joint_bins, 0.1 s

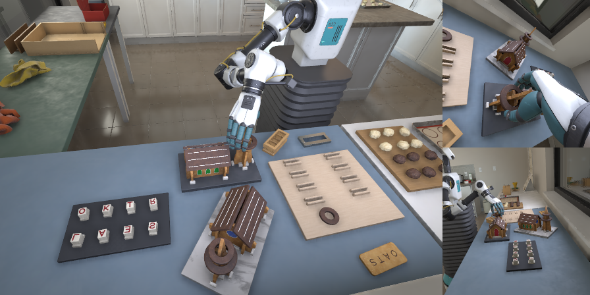R joints 21 52 114 30 -94 43, 482 -472 127, 1 -2 -100, 86 -51 2, 65, tips 18 9 125, 21 89 126, 4 89 125, -12 98 122, -27 99 105. Torso joints 304. Base. Camera 998 -679 624, -69 17 -70, 20 98 4

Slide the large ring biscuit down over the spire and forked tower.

127 127 128 127 129 127 134 128 128 128 128 128 128 128 128 128 128 128 128 128 128 128 128 128 128 128
